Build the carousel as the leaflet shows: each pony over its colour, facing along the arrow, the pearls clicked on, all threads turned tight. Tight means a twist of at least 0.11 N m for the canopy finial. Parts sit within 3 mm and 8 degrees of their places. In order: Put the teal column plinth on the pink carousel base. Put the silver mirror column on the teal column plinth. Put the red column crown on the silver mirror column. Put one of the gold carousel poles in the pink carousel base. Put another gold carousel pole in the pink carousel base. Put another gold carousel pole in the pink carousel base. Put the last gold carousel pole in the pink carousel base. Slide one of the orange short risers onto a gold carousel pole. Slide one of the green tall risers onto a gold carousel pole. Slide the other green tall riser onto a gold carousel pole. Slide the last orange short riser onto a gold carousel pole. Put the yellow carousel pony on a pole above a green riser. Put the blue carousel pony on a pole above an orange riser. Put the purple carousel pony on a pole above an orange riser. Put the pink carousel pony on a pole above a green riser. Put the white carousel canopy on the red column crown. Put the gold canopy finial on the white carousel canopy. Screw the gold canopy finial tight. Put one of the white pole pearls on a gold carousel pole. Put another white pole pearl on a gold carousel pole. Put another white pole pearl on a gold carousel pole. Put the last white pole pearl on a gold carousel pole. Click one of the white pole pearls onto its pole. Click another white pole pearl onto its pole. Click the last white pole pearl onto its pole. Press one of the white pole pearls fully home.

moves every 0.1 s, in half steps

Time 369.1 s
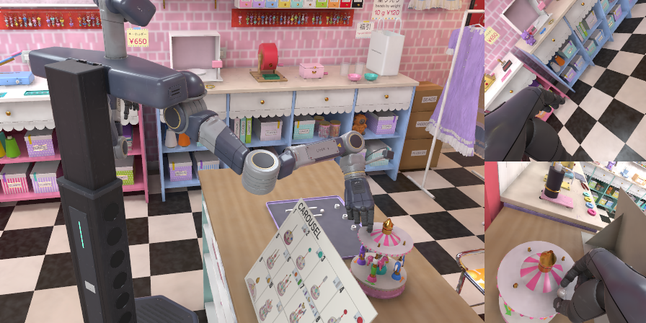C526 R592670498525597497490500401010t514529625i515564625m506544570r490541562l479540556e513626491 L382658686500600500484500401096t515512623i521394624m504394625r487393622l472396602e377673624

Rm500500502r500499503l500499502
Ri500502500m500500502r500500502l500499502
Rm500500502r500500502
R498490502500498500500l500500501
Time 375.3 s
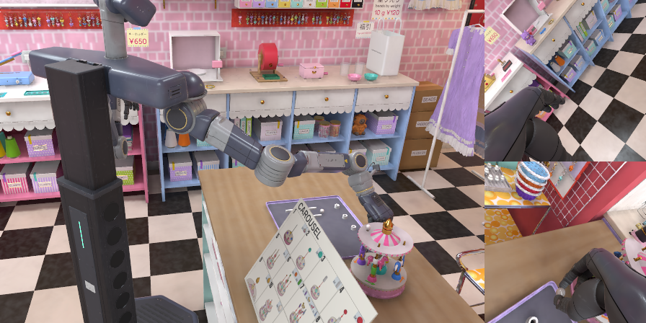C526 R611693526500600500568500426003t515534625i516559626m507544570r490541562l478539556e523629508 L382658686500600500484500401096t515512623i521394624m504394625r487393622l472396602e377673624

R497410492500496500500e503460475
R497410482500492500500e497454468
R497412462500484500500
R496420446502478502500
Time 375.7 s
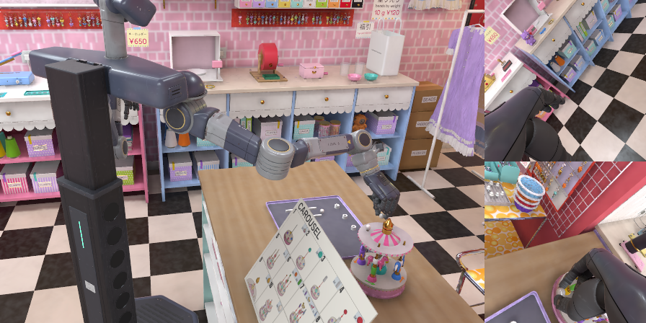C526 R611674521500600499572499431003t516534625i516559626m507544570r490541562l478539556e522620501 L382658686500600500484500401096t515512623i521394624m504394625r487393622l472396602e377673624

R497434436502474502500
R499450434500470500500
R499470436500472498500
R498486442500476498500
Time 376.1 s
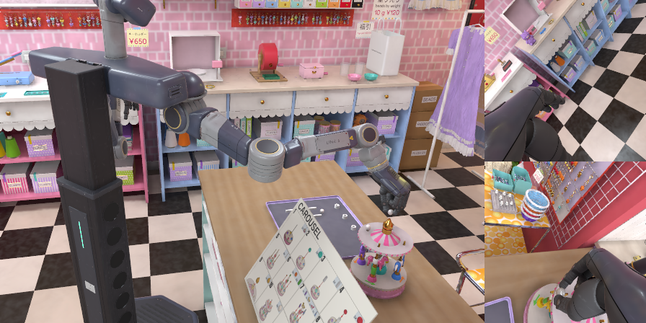C526 R611663507500600500585500448003t516534625i516559626m507544570r490541562l478539556e515617490 L382658686500600500484500401096t515512623i521394624m504394625r487393622l472396602e377673624

R496508456500482500500e481502479
R496520474500488500500
R498516488
hold
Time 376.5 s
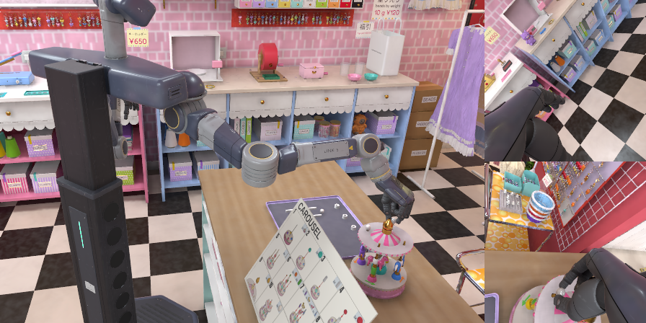C526 R611666501500600500590500456003t516534625i516559626m507544570r490541562l478539556e512618487 L382658686500600500484500401096t515512623i521394624m504394625r487393622l472396602e377673624

hold
hold
R496496499500492500500
R496498499500486500500
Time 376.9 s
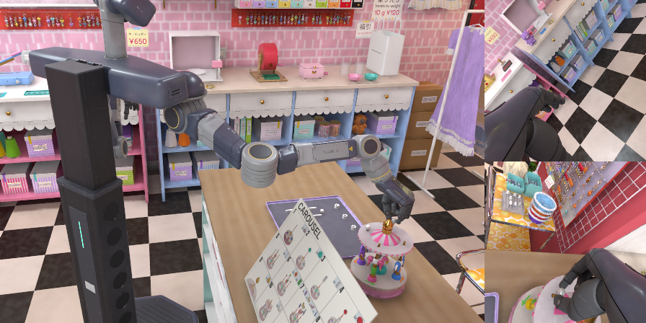C526 R611666500500600500592500460003t516534625i516559626m507544570r490541562l478539556e512618487 L382658686500600500484500401096t515512623i521394624m504394625r487393622l472396602e377673624

R498502498500490500500
R498506500
R498506500
R496506501
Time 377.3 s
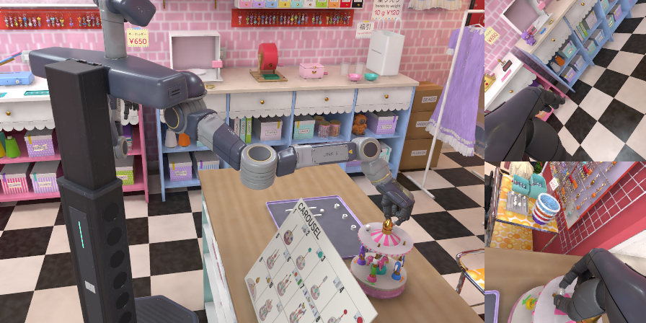C526 R611667500500600500593500463003t516534625i516559626m507544570r490541562l478539556e511619486 L382658686500600500484500401096t515512623i521394624m504394625r487393622l472396602e377673624

R496506501
R496506499
R498504498
R498504498
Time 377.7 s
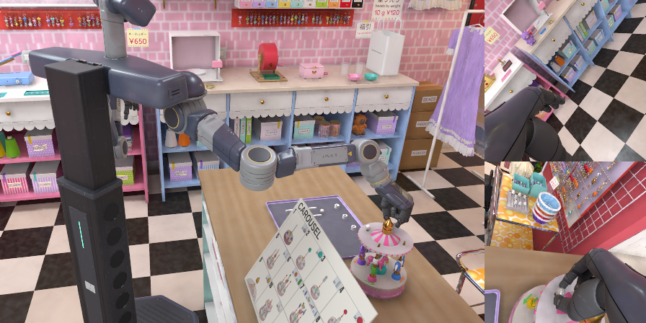C526 R611669500500600500593500463003t516534625i516559626m507544570r490541562l478539556e511620486 L382658686500600500484500401096t515512623i521394624m504394625r487393622l472396602e377673624

R498504500
R498504498
hold
hold
Rt500503499i500497499m500500499
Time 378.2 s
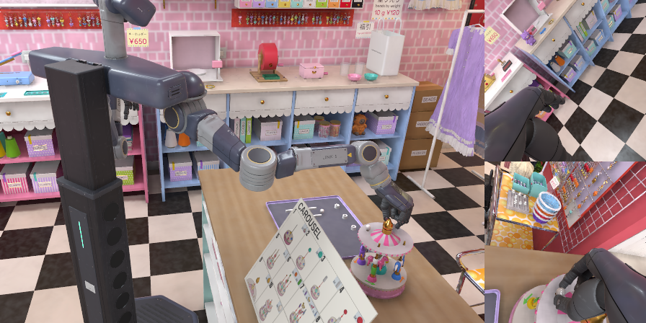C526 R611670500500600500593500463003t515534625i516559626m507544570r490541562l478539556e511621487 L382658686500600500484500401096t515512623i521394624m504394625r487393622l472396602e377673624

Rt500501500i500499500m500500499
Rt500499500i500501500m500500501
R496500501t500498500i500502500m500500501
Rt500497500i500503500
Rt500496500i499505500
Rt500494500i499508500m500500502r500500502l500500502
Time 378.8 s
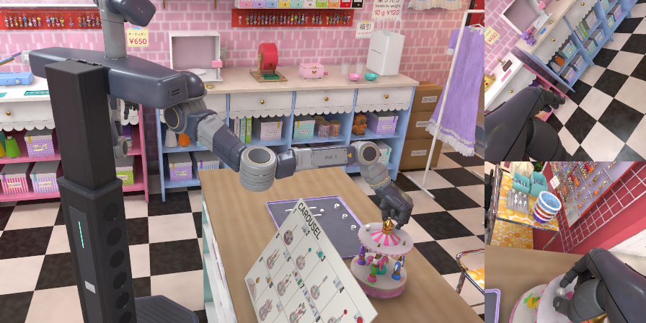C526 R611670500500600500593500463008t515530625i516563626m507544570r490541562l478539556e511621487 L382658686500600500484500401096t515512623i521394624m504394625r487393622l472396602e377673624

Ri499506499
Ri500503499r500500502
Rm500500502r500500502l501500501
R500496502r500500502l501500501
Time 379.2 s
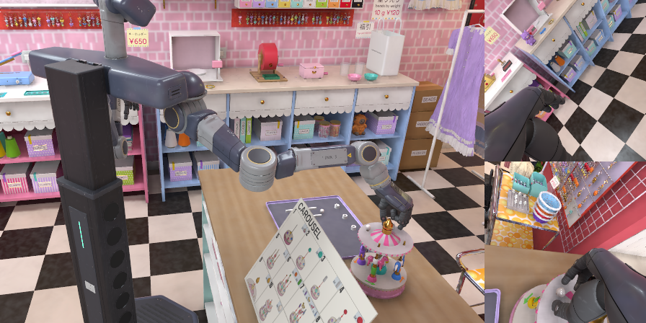C526 R611670500500600500593500463015t515526625i515568625m507544573r490540564l478539558e511621486 L382658686500600500484500401096t515512623i521394624m504394625r487393622l472396602e377673624

R506492513l501500501
R510486531m499499501
R507486549502502498500
R500492569504502497500e519494518
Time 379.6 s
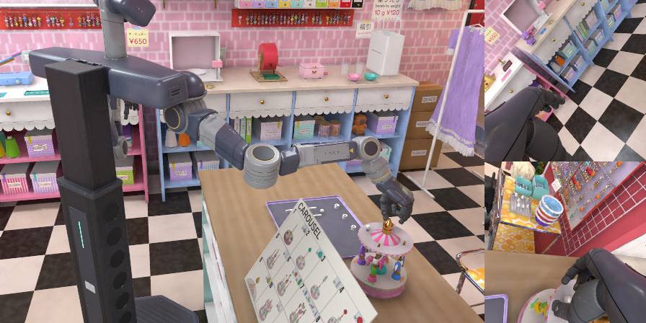C526 R613668507500600500593500462015t515526625i515568625m506543574r490540566l479539559e514620489 L382658686500600500484500401096t515512623i521394624m504394625r487393622l472396602e377673624

R488502583506502497500e512500514
R477510592508502497500e506514513
R465520594510502497500e504522512
R457528595510504497500e502526512
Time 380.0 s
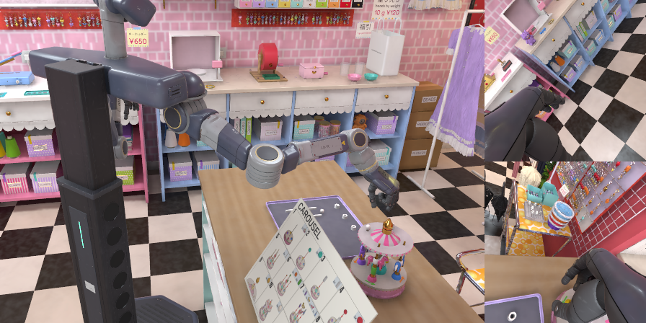C526 R609671527503600506592500461015t515526625i515568625m506543575r490540566l479539559e515623492 L382658686500600500484500401096t515512623i521394624m504394625r487393622l472396602e377673624

R453534592510504497500e500530514
R450536588510504497500e498536516
R447538584508504497500e499538518
R445542583508502497500e499538520
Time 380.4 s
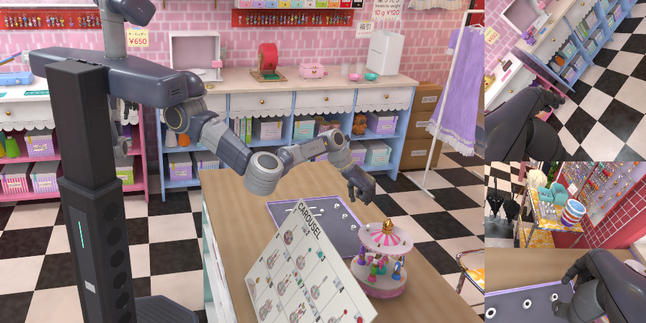C526 R598679547506599512591500458015t515526625i515568625m506543575r490540566l479539559e515630495 L382658686500600500484500401096t515512623i521394624m504394625r487393622l472396602e377673624

R445546581509502495500e497538523
R445548579509504495500e496540527
R446548574508504497500e496542531
R449548566508502497500e494542529
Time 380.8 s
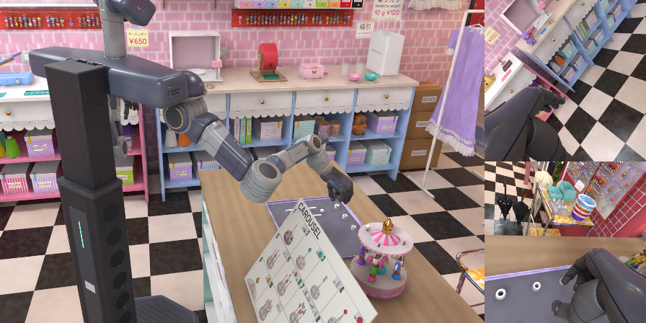C526 R586690565510598518589500455015t515526625i515568625m506543575r490540566l479539559e514639501 L382658686500600500484500401096t515512623i521394624m504394625r487393622l472396602e377673623

R455548555508502497500e494536527
R464546546506502497500
R474540532
R482536519502500500500
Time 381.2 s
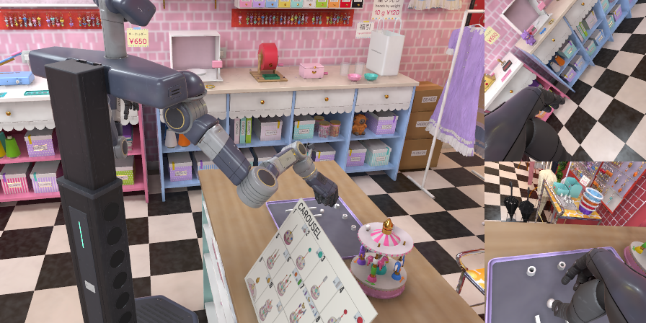C526 R579700576512597522589500454015t515526625i515568625m506543575r490540566l479539559e512646506 L381658686500600500484500401096t515512623i521394624m504394625r487393622l472396602e377673624

R489520508
hold
R498498498
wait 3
R500498498
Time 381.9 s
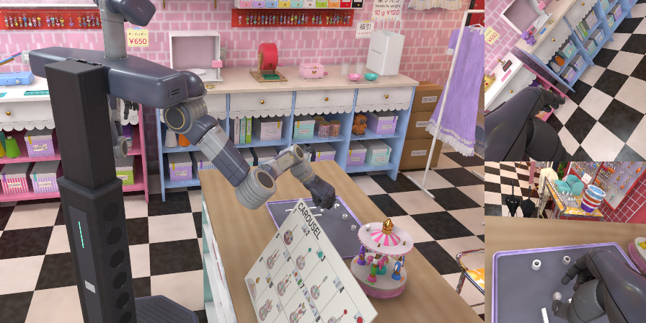C526 R577703577512597523589500454015t515526625i515568625m506543575r490540566l479539559e511648507 L381658686500600500484500401096t515512623i521394624m504394625r487393622l472396602e377673623

R500500498
hold
hold
hold
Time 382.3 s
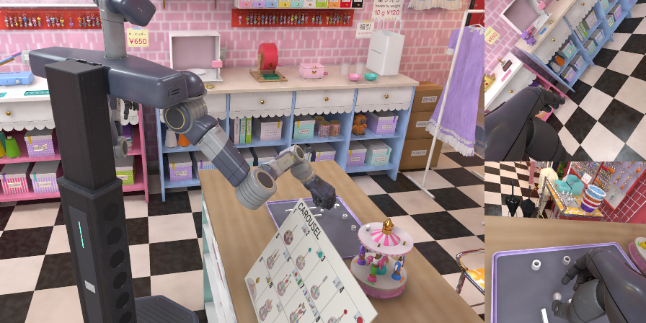C526 R578703577512597523589500454015t515526625i515568625m506543575r490540566l479539559e511648507 L381658686500600500484500401096t515512623i521394624m504394625r487393622l472396602e377673623

R498508500
R498518500
R498520500
R498516500
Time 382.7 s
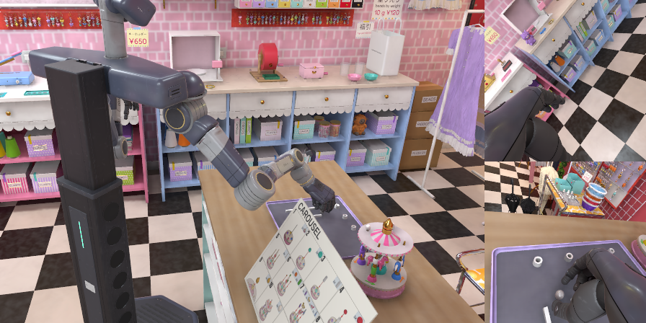C526 R578707577512597523589500454015t515526625i515568625m506543575r490540566l479539559e511649508 L382658686500600500484500401096t515512623i521394624m504394625r487393622l472396602e377673624

R498512500e502500502
R498508498
hold
Rt500501500
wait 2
Rt499506500i499496500
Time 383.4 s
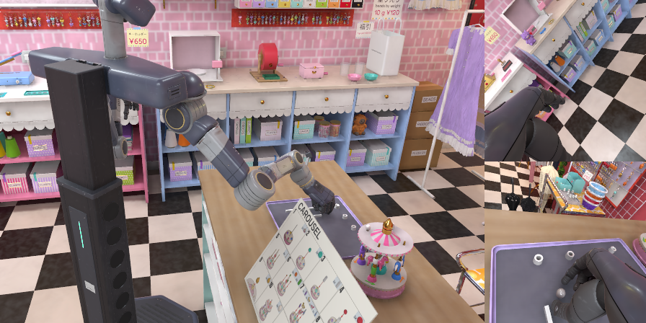C526 R578708577512597523589500454015t516526625i515568625m506543575r490540566l479539559e511649508 L381658686500600500484500401096t515512623i521394624m504394625r487393622l472396602e377673624

Ri500496500
Rt499506499i500495500
Rt499507499i500495500
Ri500495500
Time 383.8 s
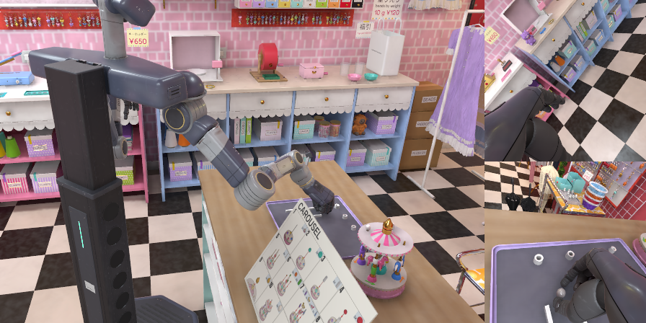C526 R578708577512597523589500454007t515531624i515563625m506543574r490540566l479539559e511649508 L381658686500600500484500401096t515512623i521394624m504394625r487393622l472396602e377673624

Rt500504500i501495500
Rt500504500i501495500
Rt500501500i500498500
Rt500503499i500497499m500500498r500500499l500500499
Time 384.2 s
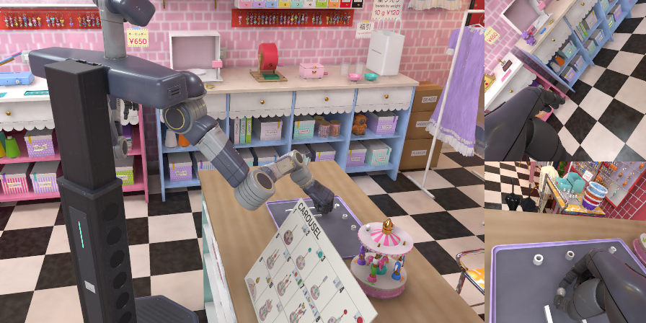C526 R578708577512597523589500454003t515534625i516560626m506543574r490540566l479539559e511649508 L381658686500600500484500401096t515512623i521394624m504394625r487393622l472396602e377673624

Rm500500497r500500497l500500498
Rt500505499i501495499
Rm500500497r500500497l500500498
hold
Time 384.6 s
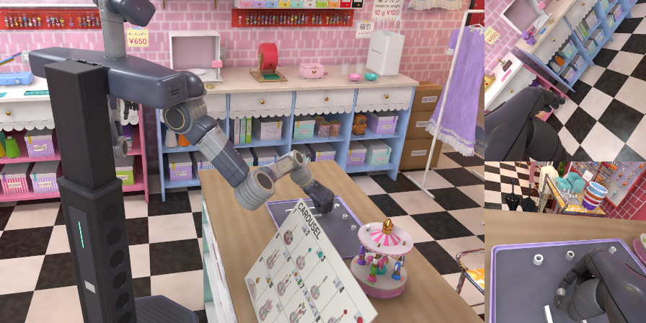C526 R578708577512597523589500454003t515534625i516559626m506543571r490540562l478539557e511649508 L381658686500600500484500401096t515512623i521394624m504394625r487393622l472396602e377673624

hold
hold
R500484498
R501466494500502500500
R505450479500506500500
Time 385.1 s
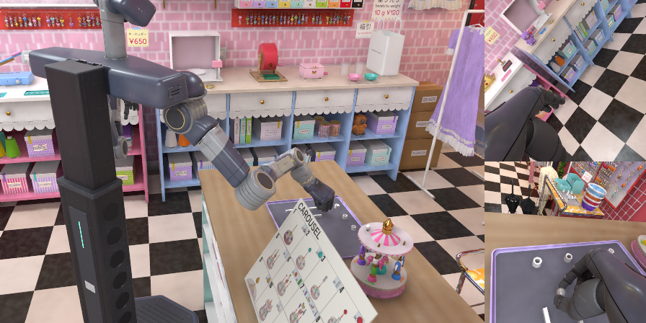C526 R578705576512597523589500454002t515534625i516559626m506543570r490540562l478539556e511649507 L382658686500600499484500401096t515512623i521394624m504394625r487393622l472396602e377673624

R511444462500510500500e503478477
R518440445502514500500e502474471
R523438434500516500500e500474470
R524438426500518500500e498474470
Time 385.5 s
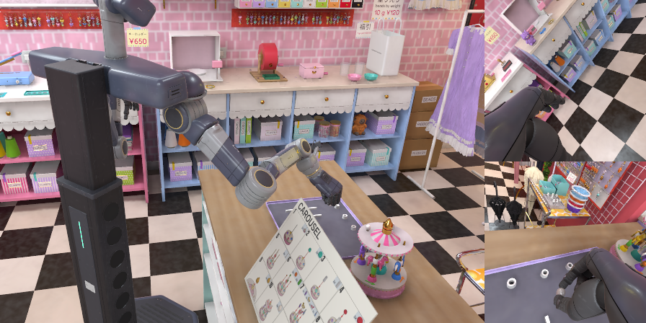C526 R582692565514597522584500445002t515534625i516559626m506543570r490540562l478539556e511644501 L381658686500600500484500401096t515512623i521394624m504394625r487393622l472396602e377673624

R525440424500520500500e498472470
R527442421500520500500e498472474
R527444419500520500500e497474476
R529446417500522500500e497474478
